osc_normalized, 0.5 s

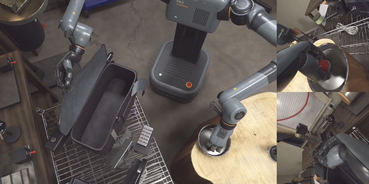R 736 -340 374, 82 56 -7, 46 -74 -49, 9, tips 18 42 122, 25 59 123, 6 77 124, -14 63 120. L 649 313 119, -6 14 -99, -99 12 8, 36, tips 17 -18 124, 26 -72 125, 6 -71 124, -14 -65 121. Camera 970 107 1219, -34 -18 -92, -40 92 -3

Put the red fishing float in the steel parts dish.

[0.000, 0.058, 0.018, -0.099, -0.004, 0.024, 1.00, 0.000, 0.000, 0.000, 0.000, 0.000, 0.000, 0.000, 0.000, 0.000, 0.000, 0.000, 0.000, -0.004, -0.002, 0.206, 0.000, 0.000, 0.000, -0.25, -0.001, 0.073, 0.000, 0.008, -0.078, 0.000, 0.000, -0.083, 0.001, -0.012, -0.121, 0.000]
